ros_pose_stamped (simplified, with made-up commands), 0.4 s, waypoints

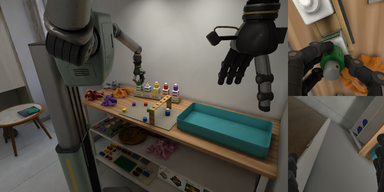R 516 -382 511, 0 0 -100, 0 100 0, 126, tips 0 -75 145, 23 74 147, 0 74 147, -23 74 147. L 216 758 132, 0 0 -100, -79 -61 0, 29, tips 0 19 143, 23 -13 144, 0 -27 147, -23 -11 143. Base. Camera 289 -753 670, -2 91 -41, 100 0 -5
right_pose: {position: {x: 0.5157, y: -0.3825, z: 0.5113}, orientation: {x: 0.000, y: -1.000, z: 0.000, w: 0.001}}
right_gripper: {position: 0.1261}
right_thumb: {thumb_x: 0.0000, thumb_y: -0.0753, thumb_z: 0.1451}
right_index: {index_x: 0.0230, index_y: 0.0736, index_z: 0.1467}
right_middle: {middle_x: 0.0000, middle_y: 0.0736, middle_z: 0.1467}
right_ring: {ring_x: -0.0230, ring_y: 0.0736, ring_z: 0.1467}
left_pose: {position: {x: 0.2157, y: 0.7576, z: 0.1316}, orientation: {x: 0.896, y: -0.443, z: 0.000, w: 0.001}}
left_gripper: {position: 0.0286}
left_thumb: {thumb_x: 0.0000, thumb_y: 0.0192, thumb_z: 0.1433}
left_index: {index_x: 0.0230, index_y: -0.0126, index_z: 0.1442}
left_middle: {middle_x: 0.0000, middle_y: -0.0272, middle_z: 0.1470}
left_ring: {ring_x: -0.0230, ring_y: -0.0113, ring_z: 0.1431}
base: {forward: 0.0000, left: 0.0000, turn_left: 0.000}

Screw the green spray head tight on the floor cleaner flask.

right_pose: {position: {x: 0.5156, y: -0.3827, z: 0.5115}, orientation: {x: 0.000, y: -1.000, z: 0.000, w: 0.000}}
left_pose: {position: {x: 0.2157, y: 0.7585, z: 0.1322}, orientation: {x: 0.638, y: -0.770, z: 0.001, w: 0.001}}
left_gripper: {position: 0.0140}
left_thumb: {thumb_x: 0.0000, thumb_y: -0.0011, thumb_z: 0.1351}
left_index: {index_x: 0.0230, index_y: -0.0071, index_z: 0.1422}
left_middle: {middle_x: 0.0000, middle_y: -0.0016, middle_z: 0.1391}
left_ring: {ring_x: -0.0230, ring_y: -0.0080, ring_z: 0.1420}
